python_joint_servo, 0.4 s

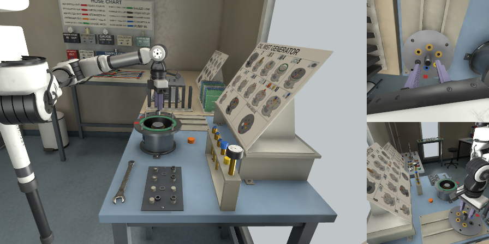R joints -89 91 76 106 85 104 155, 624 286 932, 0 0 -100, 13 -99 0, 38. Torso joints 574. Camera 485 -579 1237, 26 88 -40, 96 -26 5
arm.servo_j([-1.549, 1.583, 1.319, 1.847, 1.487, 1.814, 2.705])
arm.gripper.move(0.038)
torso.move(0.574)

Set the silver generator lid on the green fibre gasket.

arm.servo_j([-1.566, 1.596, 1.376, 1.863, 1.488, 1.756, 2.710])
torso.move(0.576)
